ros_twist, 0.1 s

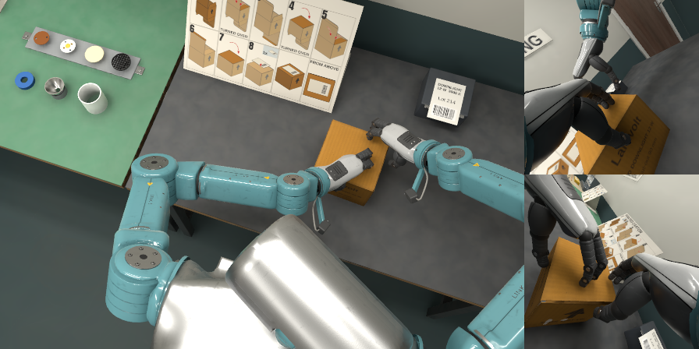R 520 -91 969, 12 17 -98, 57 80 21, 62, tips 15 8 124, 21 85 126, 4 85 125. L 446 -45 947, 32 -22 -92, -75 54 -39, 66, tips 15 -6 125, 21 -87 126, 4 -88 125. Base. Camera 12 24 2102, 30 11 -95, 32 -95 0

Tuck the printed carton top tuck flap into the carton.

right_twist: {linear: {x: 0.000, y: 0.000, z: 0.000}, angular: {x: 0.00, y: 0.00, z: 0.00}}
right_gripper: {position: 0.062}
right_thumb: {thumb_x: 0.000, thumb_y: 0.000, thumb_z: 0.000}
right_index: {index_x: 0.000, index_y: 0.000, index_z: 0.000}
right_middle: {middle_x: 0.000, middle_y: 0.000, middle_z: 0.000}
left_twist: {linear: {x: 0.000, y: 0.000, z: 0.000}, angular: {x: 0.00, y: 0.00, z: 0.00}}
left_gripper: {position: 0.066}
left_thumb: {thumb_x: 0.000, thumb_y: 0.000, thumb_z: 0.000}
left_index: {index_x: 0.000, index_y: 0.000, index_z: 0.000}
left_middle: {middle_x: 0.000, middle_y: 0.000, middle_z: 0.000}
cmd_vel: {linear: {x: 0.000, y: 0.000}, angular: {z: 0.00}}
